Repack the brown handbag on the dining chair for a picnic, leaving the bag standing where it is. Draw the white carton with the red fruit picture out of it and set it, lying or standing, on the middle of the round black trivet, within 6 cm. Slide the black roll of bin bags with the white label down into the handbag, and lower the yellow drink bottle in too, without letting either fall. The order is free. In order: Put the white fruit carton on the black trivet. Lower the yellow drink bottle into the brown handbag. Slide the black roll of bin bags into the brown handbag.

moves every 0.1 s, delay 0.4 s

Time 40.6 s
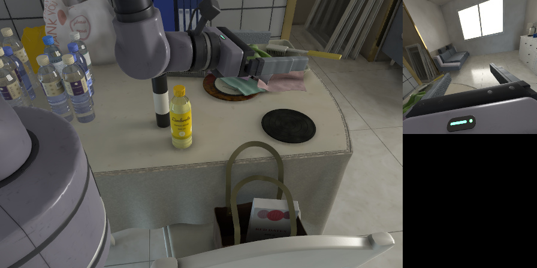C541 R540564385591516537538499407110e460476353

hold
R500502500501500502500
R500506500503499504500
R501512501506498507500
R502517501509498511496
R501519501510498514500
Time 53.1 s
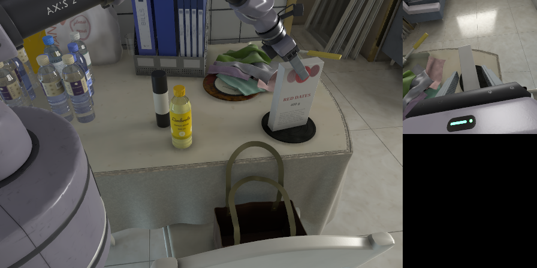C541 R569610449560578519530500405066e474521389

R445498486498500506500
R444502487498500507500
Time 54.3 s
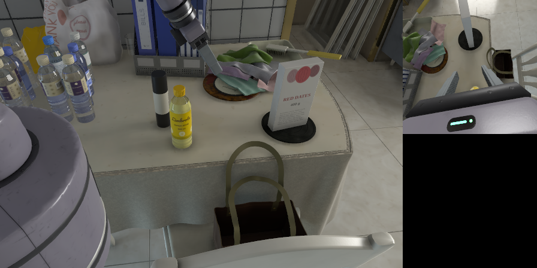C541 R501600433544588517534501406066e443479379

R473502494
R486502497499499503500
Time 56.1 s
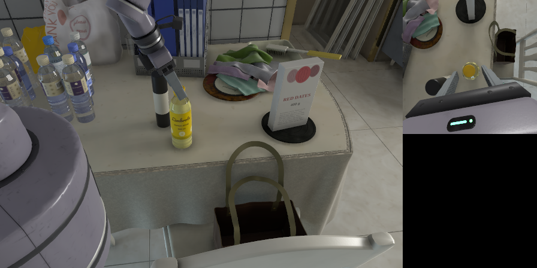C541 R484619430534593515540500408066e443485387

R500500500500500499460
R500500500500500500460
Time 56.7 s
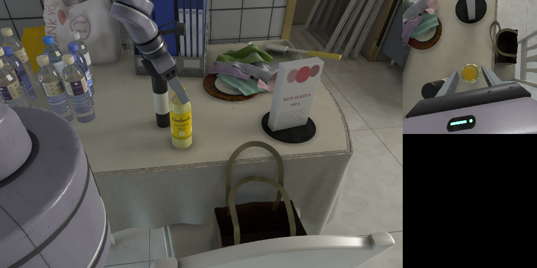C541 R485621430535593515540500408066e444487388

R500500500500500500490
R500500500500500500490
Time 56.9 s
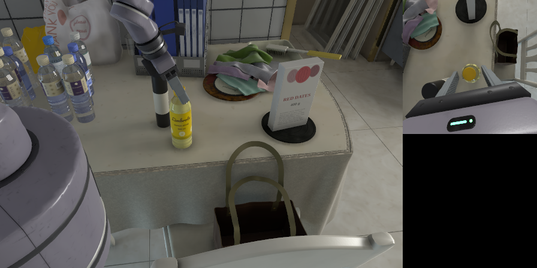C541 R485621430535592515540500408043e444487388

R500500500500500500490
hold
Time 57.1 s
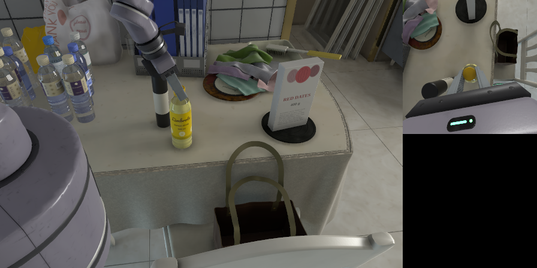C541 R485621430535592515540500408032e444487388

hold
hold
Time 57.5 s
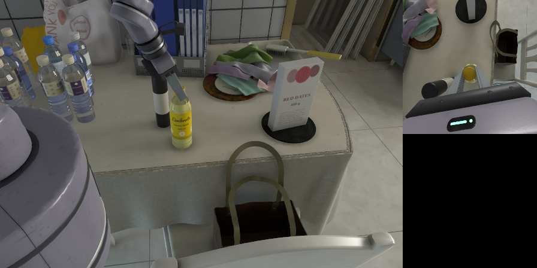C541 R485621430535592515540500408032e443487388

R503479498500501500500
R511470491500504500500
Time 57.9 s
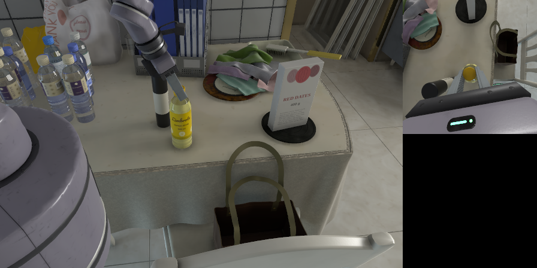C541 R485620430535593515540500408032e443486388

R539486470500512499500
R542492468500512499500
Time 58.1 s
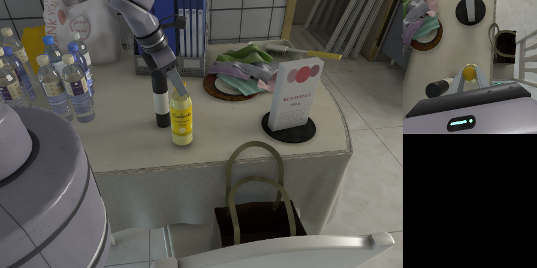C541 R487614429535593514538500407032e442482384

R543493467500513499500
R543493467499513499500
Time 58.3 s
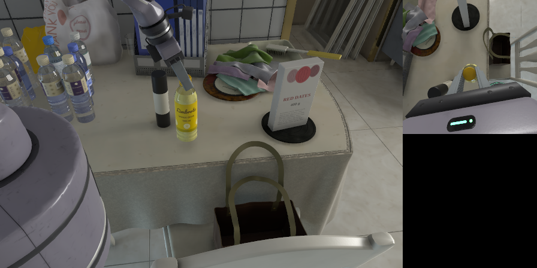C541 R493608423535593512531501405032e444479378

R542493467499512499500
R542493467500512499500
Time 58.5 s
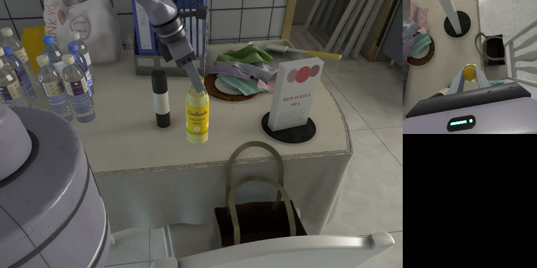C541 R502607417536593509523501403032e448479375

R542493467500512499500
R542492467499511498500
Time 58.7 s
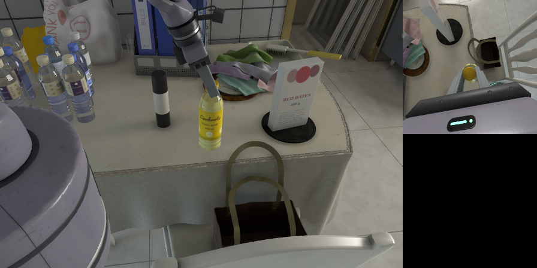C541 R511606409537593505513500401032e452479372

R542494467499511498500
R542499467500511499500
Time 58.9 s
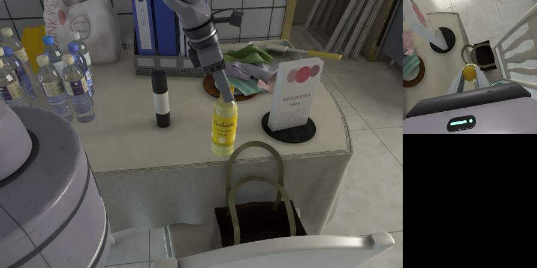C541 R520605402537593502505500400032e456480369

R541506469500510499500
R534520474500508499500
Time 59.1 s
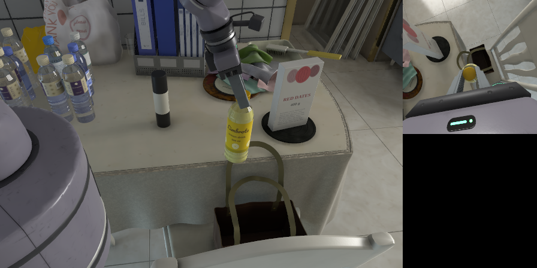C541 R529604395537593499496500400032e460481366

R525533480500505498500
R514540489500503498500
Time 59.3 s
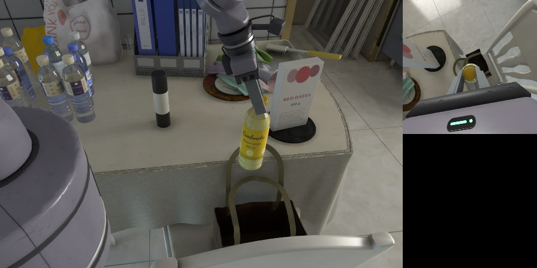C541 R538604388537593496488500401032e465484363

R506541495
R501533499
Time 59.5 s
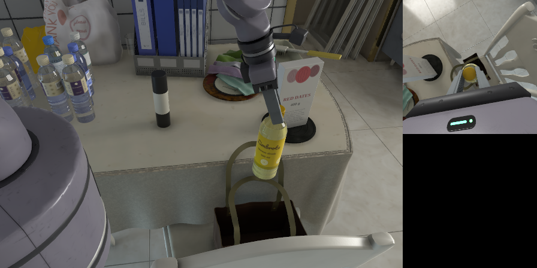C541 R546609382536593493482500402032e471488362

R500521500500500500500
R499509500
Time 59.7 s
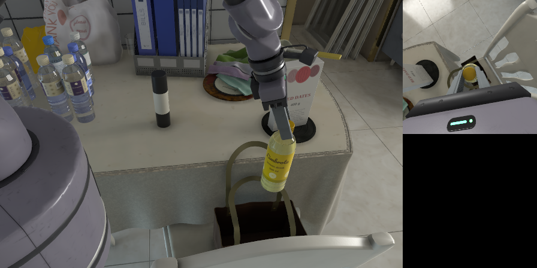C541 R550618379537593492479500402032e476495362

hold
hold
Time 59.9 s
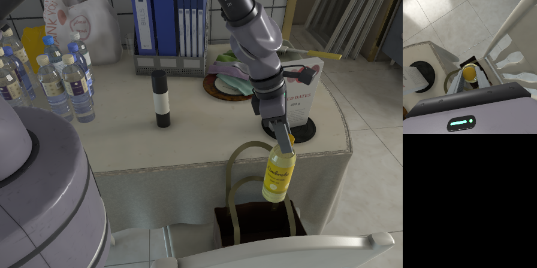C541 R550626379537593492479500402032e480500364

hold
hold
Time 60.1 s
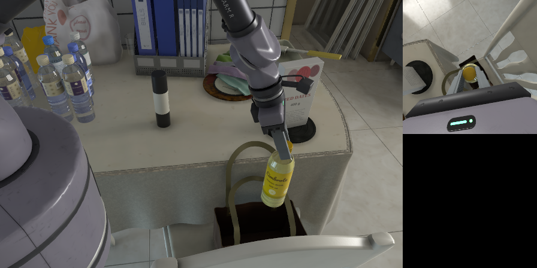C541 R550629379537593492479500402032e481502364

R500508500
R500519500
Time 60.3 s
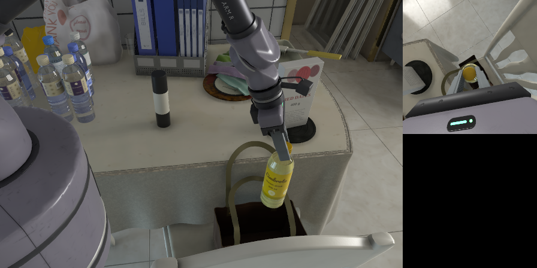C541 R550629379537593492479500402032e481502364

R500530501
R500539501
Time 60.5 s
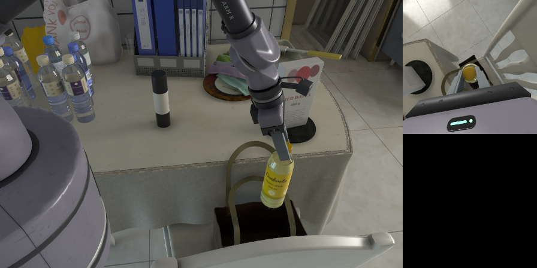C541 R550629379537593492479500402032e481502364

R499545500
R499547500
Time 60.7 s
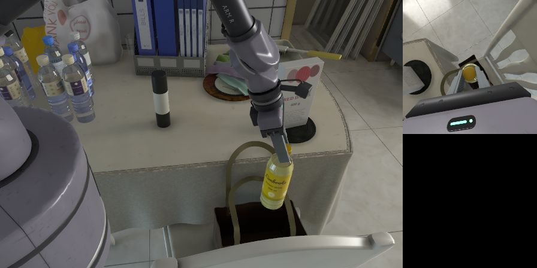C541 R550633379537593492479500402032e482505365

R499548500
R500548500500500499500
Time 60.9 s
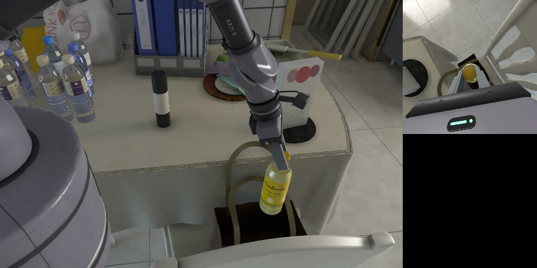C541 R550642379537593492479500402032e485512366

R500547500
R500547501
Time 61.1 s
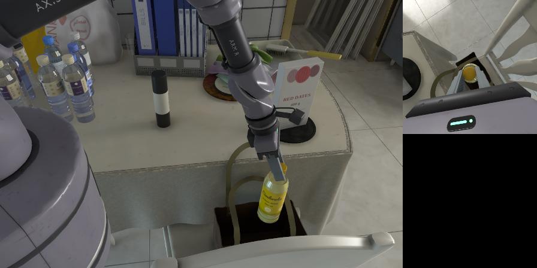C541 R550650379537593492479500402032e487516367

R500547501
R501545501
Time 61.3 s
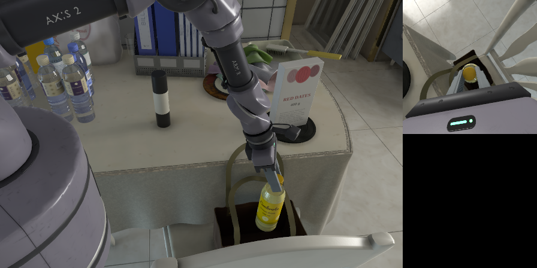C541 R550664379537593492479500402032e490530369

R505537501
R510528502
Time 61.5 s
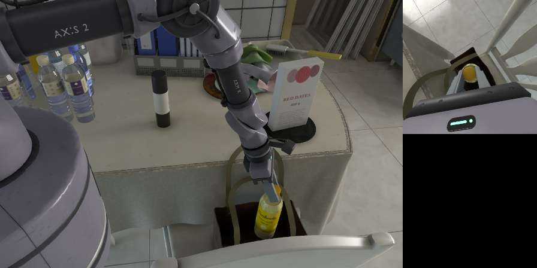C541 R550672379537593492479500402032e491535369

R517519502
R520513503
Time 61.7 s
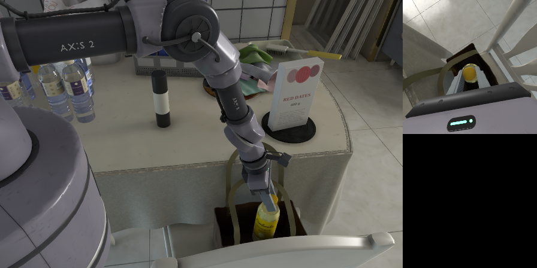C541 R550685379537593492479500402032e491551369

R517510503
R511509502
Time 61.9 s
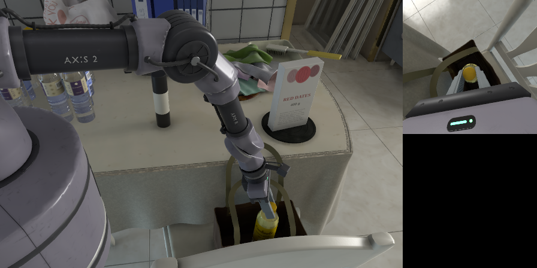C541 R552692379537593492479500402032e491559369

R506506501
R503505500500500499522
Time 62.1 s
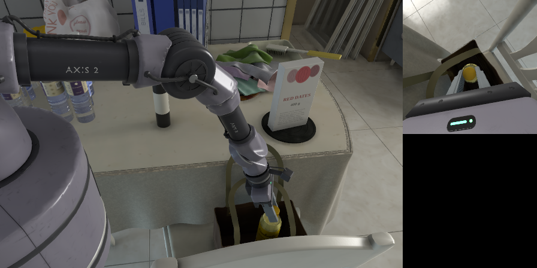C541 R555695380537593492479499402032e490566367

hold
R500501500500500500500
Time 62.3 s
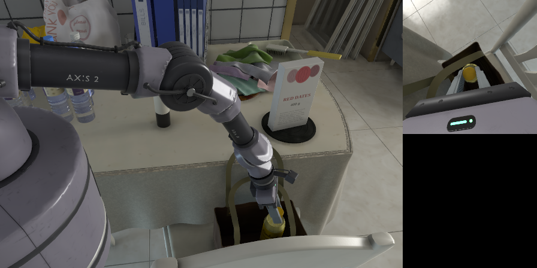C541 R557697380537593492479500402032e489568367

hold
hold
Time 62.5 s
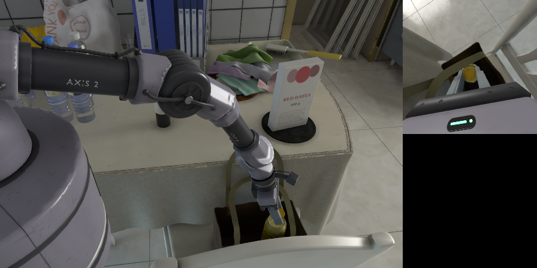C541 R559699380537592492479500402032e488573366

hold
hold
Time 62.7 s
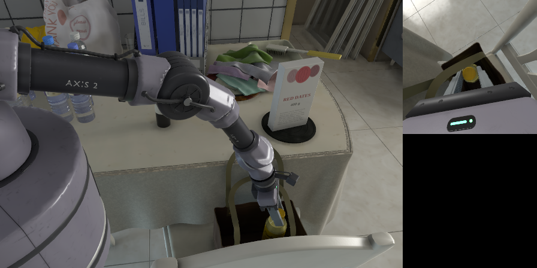C541 R559699380537592492479500402054e488573366

hold
R497490500
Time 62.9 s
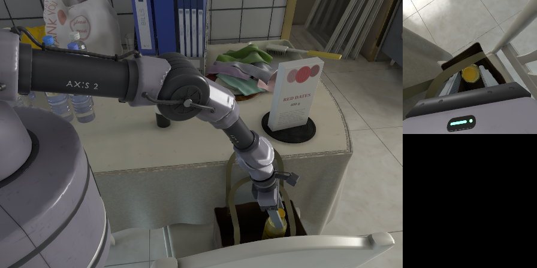C541 R559699380537592492479500402054e488573366

R492478499500500500503
R487465498
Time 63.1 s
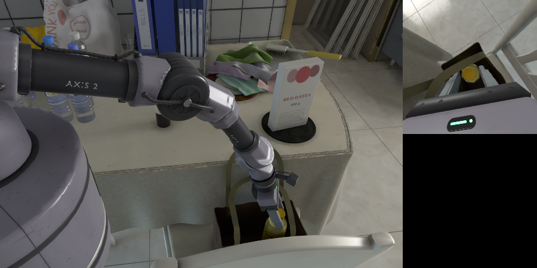C541 R559699380537592492479500402054e488573366

R483456498500500501505
R481450498
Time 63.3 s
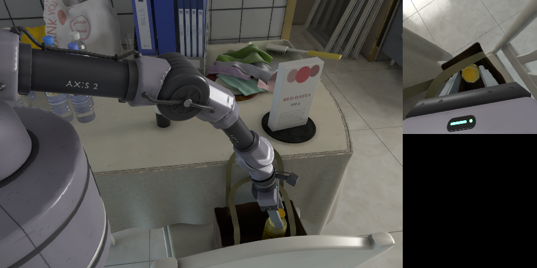C541 R558697380537592492479500402054e489571366

R481448497
R485448497
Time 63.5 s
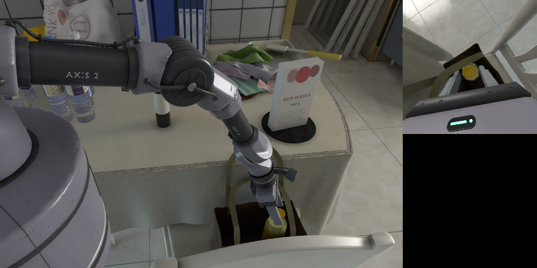C541 R556690380538592492479500402057e491560368

R489447498499500501503
R489447501
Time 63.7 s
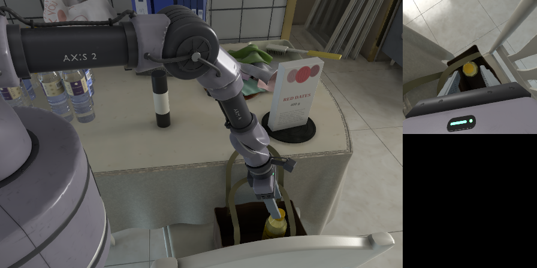C541 R552679380538592493479501402059e492546369

R488448505
R484451510499497501500
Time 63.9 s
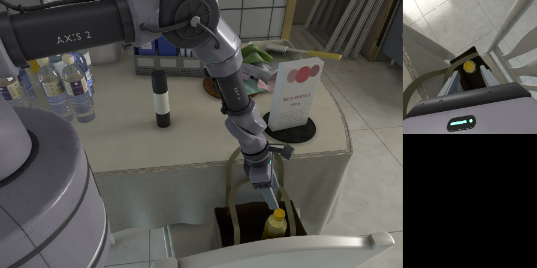C541 R550668379538592493479501402059e491534369

R479453515500494501504
R475455518500492501500
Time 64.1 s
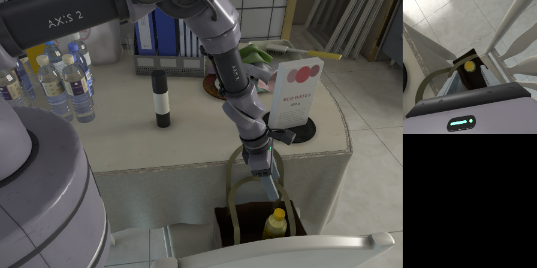C541 R548656380538592493479501402062e488522369

R472458520499492501500
R470461523499491501500
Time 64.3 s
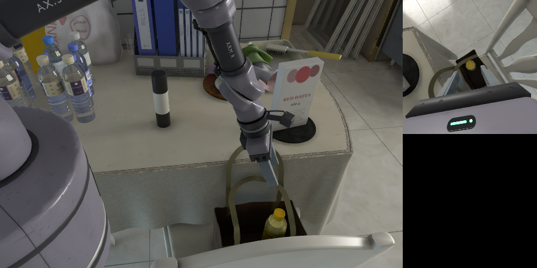C541 R545645382538592493481500402062e484512369

R468464525500490501503
R465468527500488501500
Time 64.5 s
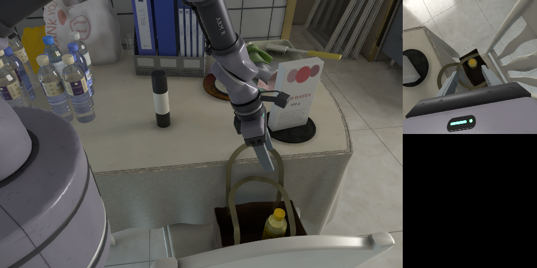C541 R540634386539592496487501401066e478503370

R463472529500487501500
R460476531500487501500
